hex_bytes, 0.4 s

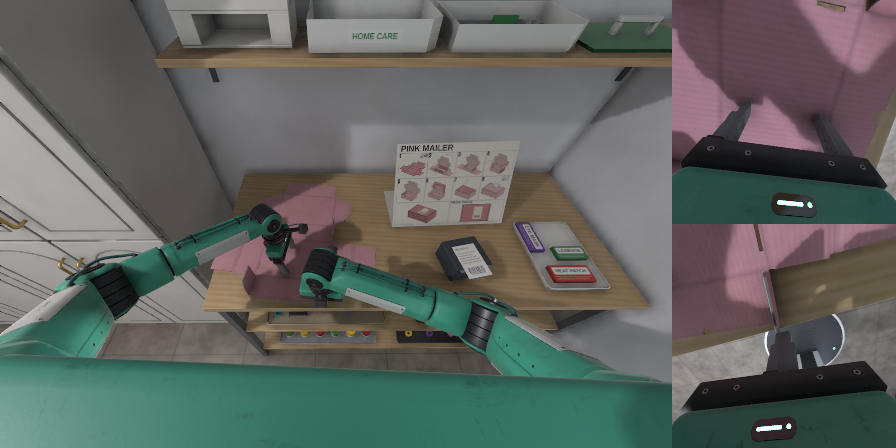R -36 732 281, 0 100 0, 99 0 -10, 0. L -160 764 448, 18 98 -2, -12 0 -99, 89. Base. Head 2 52. Camera 780, 0 79 61, 100 0 0

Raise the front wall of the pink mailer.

9587F8686800800800FFF8017FC8038008008002E1800800800800800
